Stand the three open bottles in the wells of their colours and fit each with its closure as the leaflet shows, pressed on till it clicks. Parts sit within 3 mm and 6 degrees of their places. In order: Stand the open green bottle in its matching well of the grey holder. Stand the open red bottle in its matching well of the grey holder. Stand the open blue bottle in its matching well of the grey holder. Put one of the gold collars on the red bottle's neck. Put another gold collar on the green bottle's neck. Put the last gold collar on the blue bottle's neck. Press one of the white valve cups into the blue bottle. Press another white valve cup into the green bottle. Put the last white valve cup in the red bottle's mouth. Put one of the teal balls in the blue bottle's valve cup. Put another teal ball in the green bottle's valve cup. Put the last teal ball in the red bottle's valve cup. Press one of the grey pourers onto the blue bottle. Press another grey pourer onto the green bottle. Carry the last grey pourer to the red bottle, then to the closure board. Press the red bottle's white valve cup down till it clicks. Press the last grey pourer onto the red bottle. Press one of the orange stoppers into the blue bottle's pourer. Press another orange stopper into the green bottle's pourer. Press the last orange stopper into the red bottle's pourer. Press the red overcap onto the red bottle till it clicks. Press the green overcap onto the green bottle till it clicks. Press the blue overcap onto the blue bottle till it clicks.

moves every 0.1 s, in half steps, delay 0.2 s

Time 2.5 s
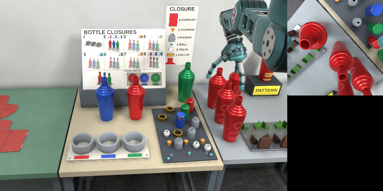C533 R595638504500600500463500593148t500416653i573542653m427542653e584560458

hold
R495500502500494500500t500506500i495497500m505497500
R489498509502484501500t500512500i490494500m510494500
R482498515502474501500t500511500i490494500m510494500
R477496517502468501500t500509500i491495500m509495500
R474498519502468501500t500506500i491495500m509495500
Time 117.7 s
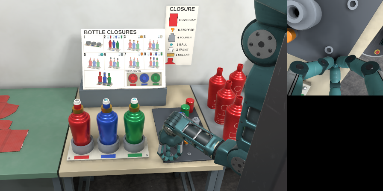C533 R533705454500600500505500400006t500489652i510506652m490506652e579639389

R496460499
R480442495
R465430492
R448424490
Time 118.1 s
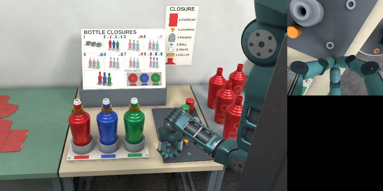C533 R530695453500600500505500400006t500489652i510506652m490506652e579639389

R438426489
R430426488
R430428488
R427430491
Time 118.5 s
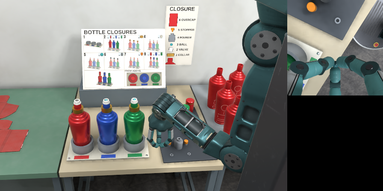C533 R519681451500600501505501400006t500489652i510506652m490506652e572639396

R424434495
R422438500
R420440504
R416442509
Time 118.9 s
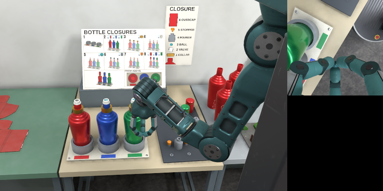C533 R502666449500600501505501400006t500489652i510506652m490506652e556636404

R417444514
R416446517499498502500
R415448519
R416452524
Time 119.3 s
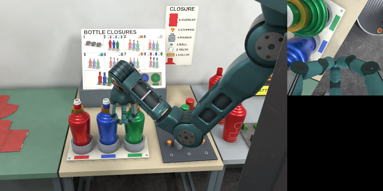C533 R481652453500600500506500400006t500489652i510506652m490506652e537628411

R414458529
R412464535500498500500
R412470539
R411480543
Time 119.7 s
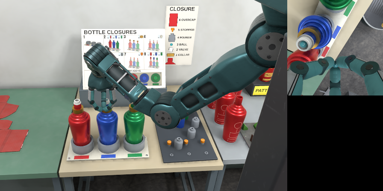C533 R462643459501600499507499400006t500489652i510506652m490506652e520615417

R415490544501498503500
R426498542
R442504533
R468506519
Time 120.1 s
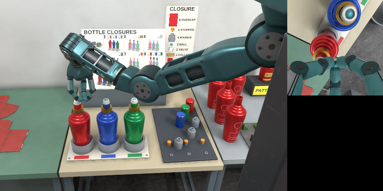C533 R446642467501600499508499400006t500489652i510506652m490506652e507595424

hold
hold
hold
hold
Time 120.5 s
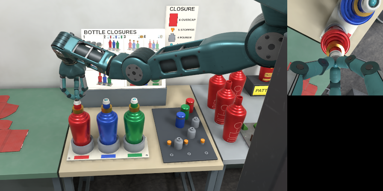C533 R442642469500600500508500400006t500489652i510506652m490506652e504589425

hold
R500510500
R500516500
R500512500
